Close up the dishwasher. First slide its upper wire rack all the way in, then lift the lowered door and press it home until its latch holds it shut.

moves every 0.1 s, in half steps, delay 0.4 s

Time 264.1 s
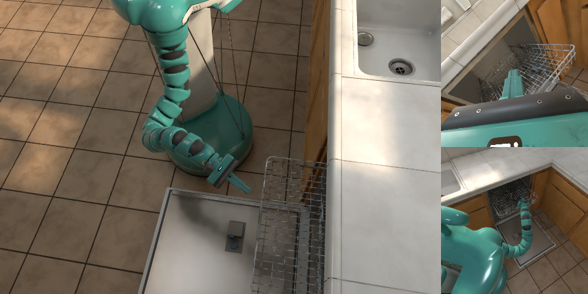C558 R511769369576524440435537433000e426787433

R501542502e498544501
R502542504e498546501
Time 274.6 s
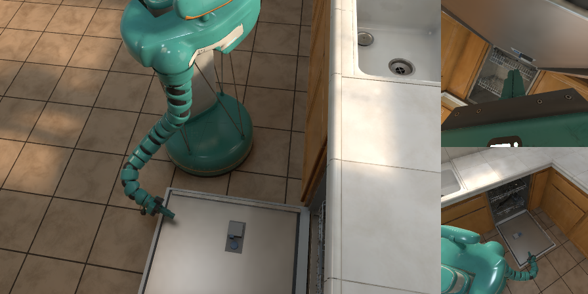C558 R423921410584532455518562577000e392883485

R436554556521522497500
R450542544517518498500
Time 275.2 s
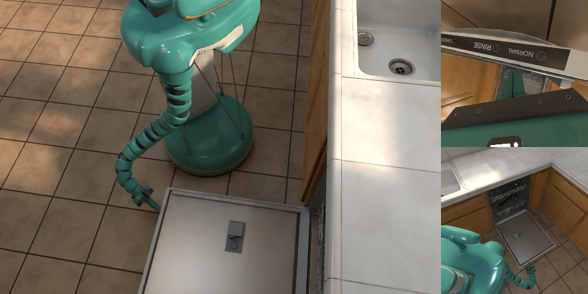C558 R401940428573539444540541582000e387884496

hold
R500498500
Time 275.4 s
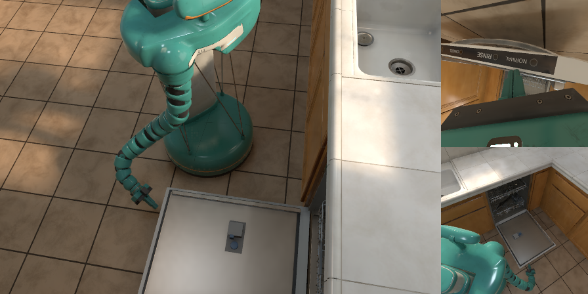C558 R399942430571541443544538581000e386883497

hold
hold
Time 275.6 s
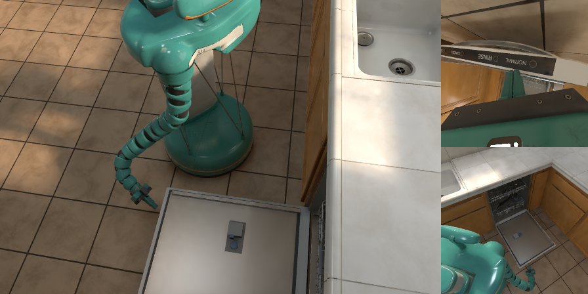C558 R398943431571541442544538581000e385883497

R501500497
hold
R499498498
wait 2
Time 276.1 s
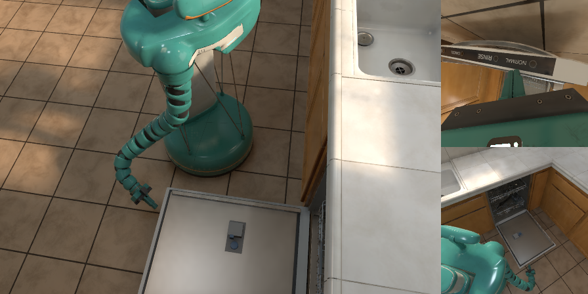C558 R398943430571541442544538581000e385883497

hold
R500502500
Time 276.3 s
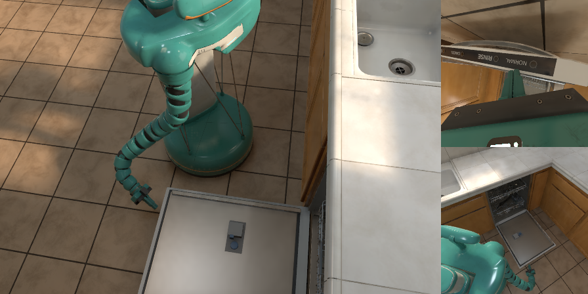C558 R398943430571541442544538581000e385883497

R500514500
R502528499e499518485
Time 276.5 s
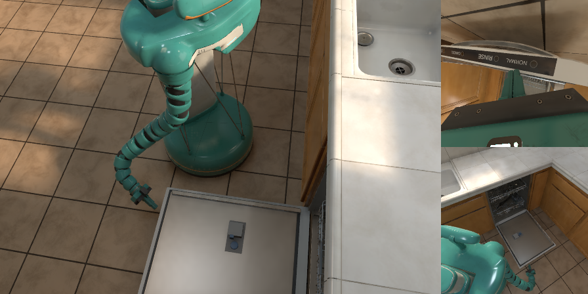C558 R398943430571541442544538581000e385883497

R503540501e501534493
R501542502e501554515
R500522500
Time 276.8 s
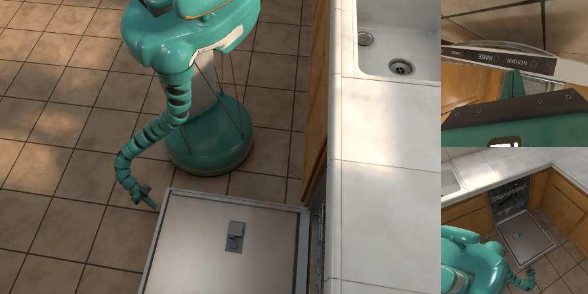C558 R398943430571541442544538581000e385883496

R492506497e496516511
Re491504509
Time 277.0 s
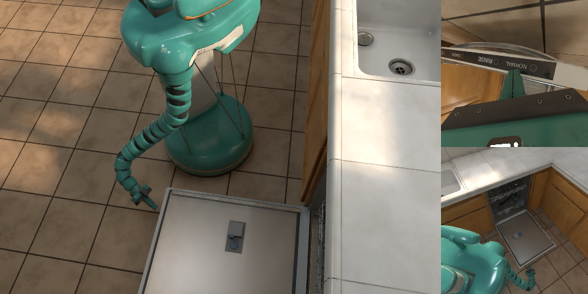C558 R398946430571541442544538581000e385884494

Re489496510
Re488494508
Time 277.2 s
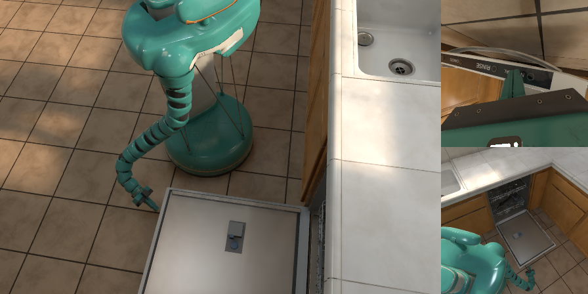C558 R398950430571541443544538581000e386889495

R502498499
Re490496507
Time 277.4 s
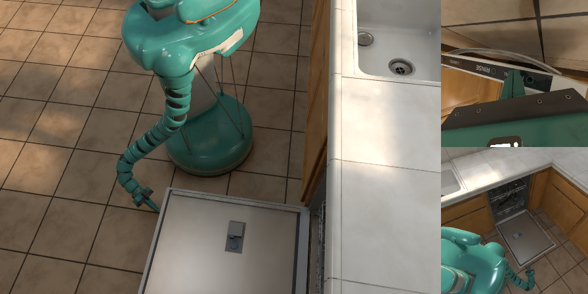C558 R398952430571541442544538581000e386892495

Re488494508
Re487494506
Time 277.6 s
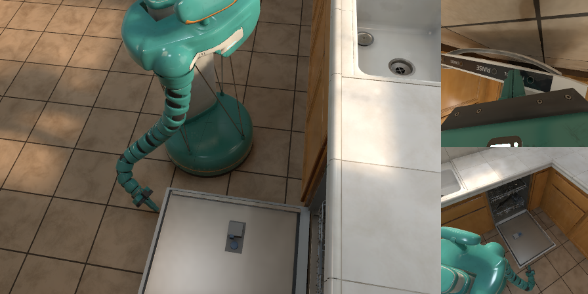C558 R398952430571541442544538581000e387892495

R500500500e488496508
Re488496508
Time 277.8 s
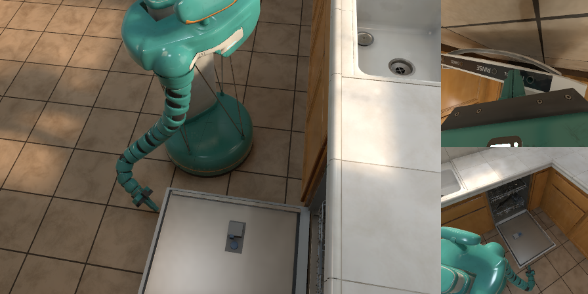C558 R398952430571541442544538581000e387892495

Re488494508
R500498500e488494508
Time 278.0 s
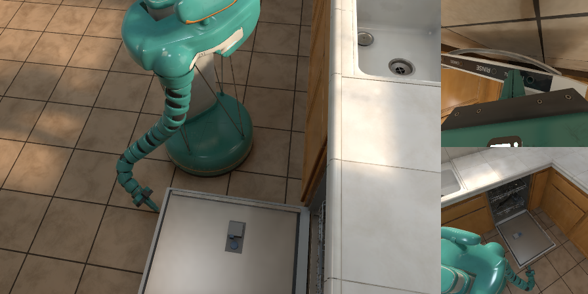C558 R398952430571541442544538581000e387892495

Re488496508
Re488496508
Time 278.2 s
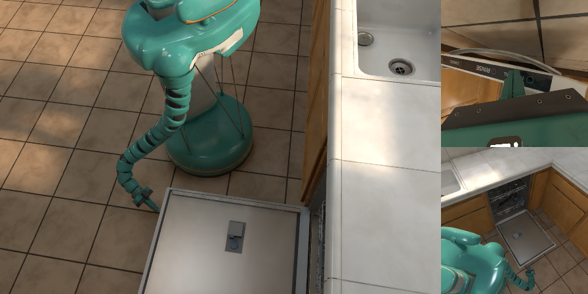C558 R398952430571541442544538581000e387892495

Re488496508
Re488496508
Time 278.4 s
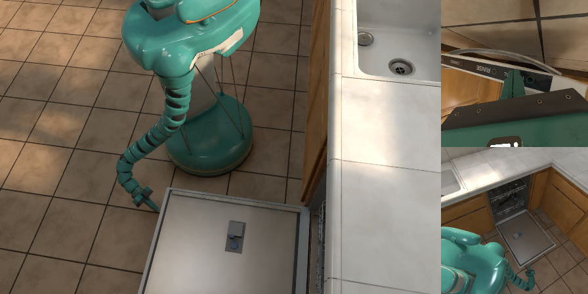C558 R398952430571541442544538581000e386892495

hold
hold
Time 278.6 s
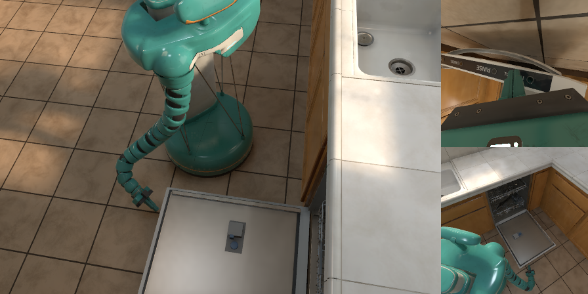C558 R398952430571541442544538581000e386892495

hold
R500506500e498508501
R500522500e496520495
R498538501e496538500
R501548502e494536496
R500546500e494538496
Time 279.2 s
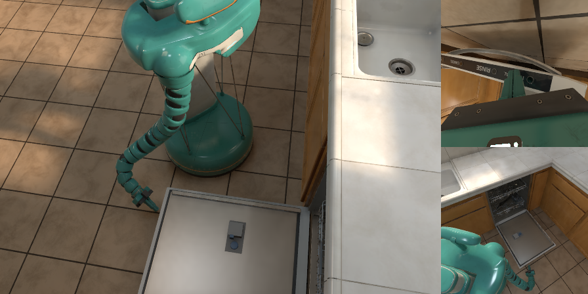C558 R398952430571541443544538581000e386892495

R500542500e497540499
R500530500e505546511
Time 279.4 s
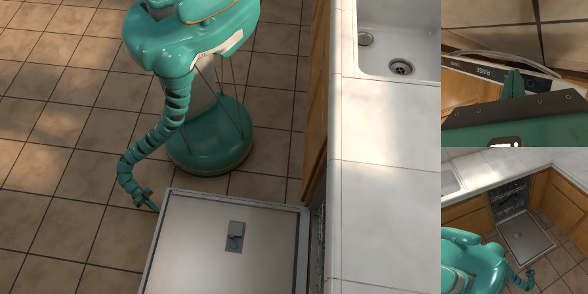C558 R398955430571541442544538581000e387894494

R500512500e504526509
Re500506500
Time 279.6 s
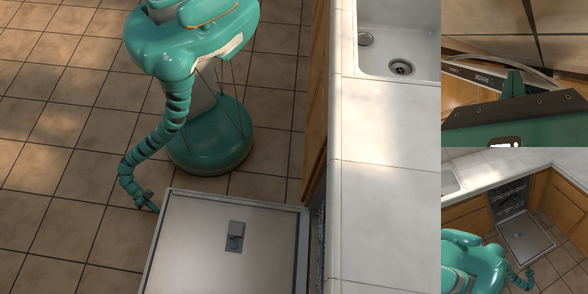C558 R398960430571541443544538581000e386898494

hold
hold
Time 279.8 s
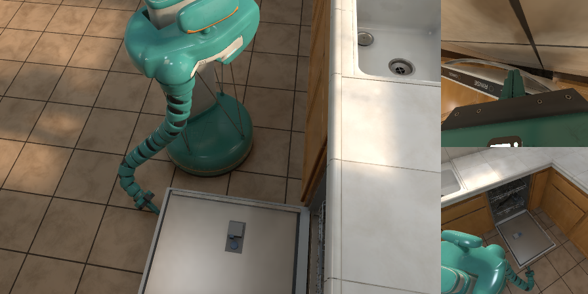C558 R398965430571541442544538581000e386902494

hold
R520502486499500498500
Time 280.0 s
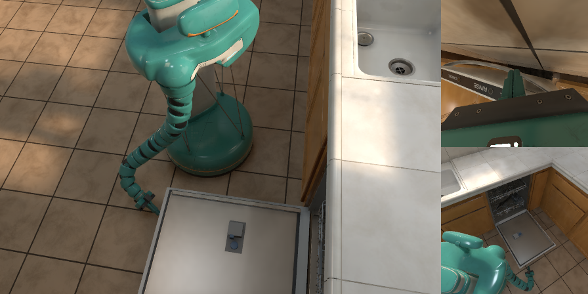C558 R398965430571541443544538581000e386906496

R540506472498500496500
R552510461498498496500
